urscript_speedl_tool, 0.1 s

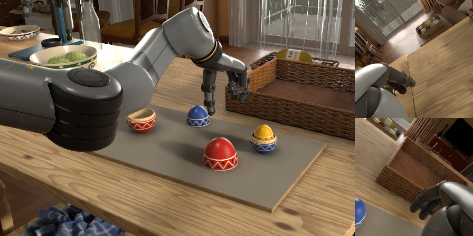R 85 397 964, 5 100 4, 74 -6 67, 69, tips 17 4 124, 27 89 125, 6 89 125, -13 40 67. L -322 192 1106, 0 100 0, -45 0 -89, 96, tips 17 13 122, 29 -106 123, 6 -107 125, -18 -107 121. Base. Camera 490, -2 41 91, 100 5 0

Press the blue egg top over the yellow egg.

speedl(in_tool([0.209, 0.013, 0.020, 0.08, 0.02, -0.03]), a=5) # right
rq_move(73) # right
set_thumb([0.000, 0.000, 0.000]) # right
set_index([0.000, 0.000, 0.000]) # right
set_middle([0.000, 0.000, 0.000]) # right
set_ring([0.000, 0.000, 0.000]) # right
speedl(in_tool([0.000, 0.000, 0.000, 0.00, 0.00, 0.00]), a=5) # left
rq_move(0) # left
set_thumb([0.000, 0.000, 0.000]) # left
set_index([0.000, 0.000, 0.000]) # left
set_middle([0.000, 0.000, 0.000]) # left
set_ring([0.000, 0.000, 0.000]) # left
set_base([0.000, 0.000, 0.00])
